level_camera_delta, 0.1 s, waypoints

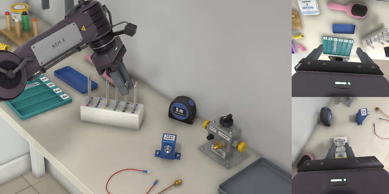R -23 668 1073, 45 89 -10, -22 -1 -98, 31. L -223 548 1261, 0 100 0, 66 0 -75, 110. Camera 1581, 2 55 84, 100 -4 0

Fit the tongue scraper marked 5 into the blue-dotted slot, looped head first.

R500500500500500500486 L500500500500500500500
